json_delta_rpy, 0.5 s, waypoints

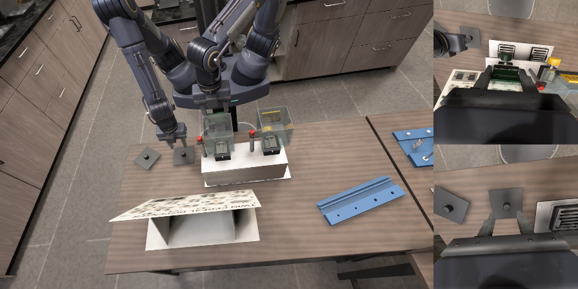R 374 -207 94, 1 0 -100, 1 100 0, 47. L 409 -20 295, 0 0 -100, 0 100 0, 59. Base. Camera 896 22 832, -56 -7 -83, 6 99 -13

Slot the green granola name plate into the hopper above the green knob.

{"right": {"position": {"x": 0.5, "y": -1.1, "z": 0.4}}, "left": {"position": {"x": 0.6, "y": 1.8, "z": -0.6}, "rotation": {"roll": 0.1, "pitch": 0.1, "yaw": 0.0}, "grip": 0.45}, "base": {"forward": 0.1, "left": 0.0, "turn_left": 0.0}}
